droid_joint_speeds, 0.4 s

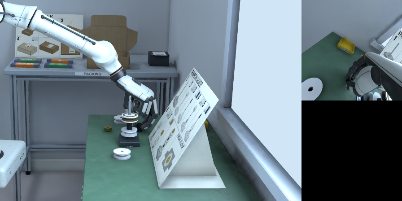R joints -9 4 112 -24 33 15, 638 85 31, -1 0 -100, 100 -5 -1, 14, tips 21 48 176, 34 81 178, 9 85 178, -14 61 79, -31 60 72. Torso joints 361. Camera 697 -1702 621, -1 96 -27, 100 2 4

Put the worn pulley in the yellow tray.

[0.00, 0.00, 0.00, 0.00, 0.00, 0.00, 0.77, 0.002, -0.020, 0.000, -0.001, 0.028, 0.000, 0.000, 0.019, 0.000, 0.001, -0.015, 0.021, 0.000, -0.007, 0.014, 0.000]
